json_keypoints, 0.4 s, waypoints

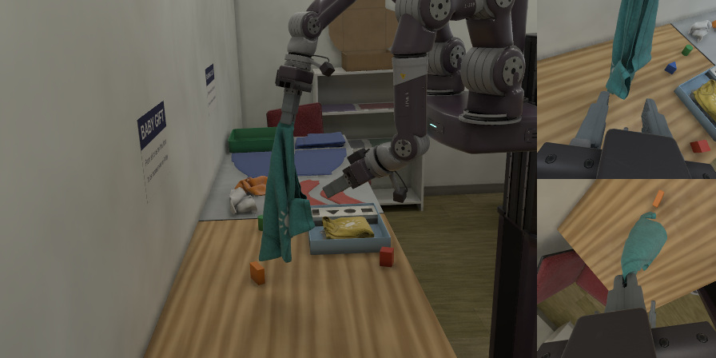R 510 93 485, 23 14 -96, -48 -85 -24, 4. L 406 176 332, 65 -51 -56, -62 -78 0, 44. Base. Camera 528 1400 734, 3 -96 -29, -100 -1 -5
{"right": {"points": [482.2, 75.5, 600.1, 515.3, 102.7, 487.4, 504.1, 82.9, 481.7]}, "left": {"points": [327.5, 237.5, 399.3, 385.8, 151.0, 332.0, 425.3, 200.9, 332.1]}, "base": [0.0, 0.0, 0.000]}

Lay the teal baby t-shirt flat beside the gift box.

{"right": {"points": [482.1, 75.3, 600.2, 515.8, 103.6, 487.8, 503.5, 81.6, 481.6]}, "left": {"points": [362.3, 256.6, 391.3, 406.1, 156.9, 332.7, 451.7, 195.3, 331.9]}, "base": [0.2, 0.0, 0.000]}
